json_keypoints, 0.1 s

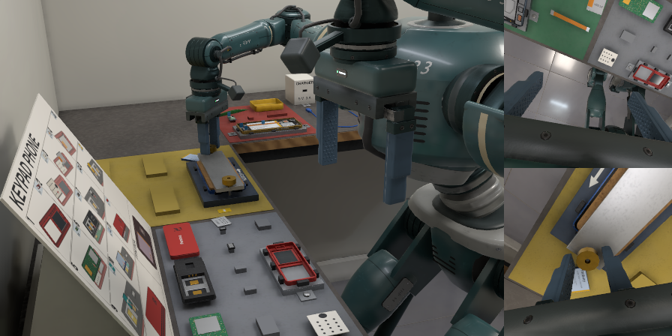R 282 -417 52, 0 0 -100, 75 66 0, 36. L 366 267 247, 0 0 -100, 0 -100 0, 110. Base. Camera 699 734 475, -38 -85 -37, -91 42 -3
{"right": {"points": [282.3, -417.3, 172.1, 260.6, -435.8, 52.2, 302.8, -398.8, 52.0]}, "left": {"points": [366.3, 267.3, 367.5, 366.4, 202.3, 247.5, 366.2, 332.3, 247.5]}, "base": [0.0, 0.0, 0.000]}

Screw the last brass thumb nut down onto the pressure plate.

{"right": {"points": [282.0, -417.0, 172.4, 272.0, -443.8, 52.5, 291.0, -390.9, 52.3]}, "left": {"points": [366.3, 267.1, 367.9, 366.3, 202.1, 247.9, 366.2, 332.1, 247.8]}}
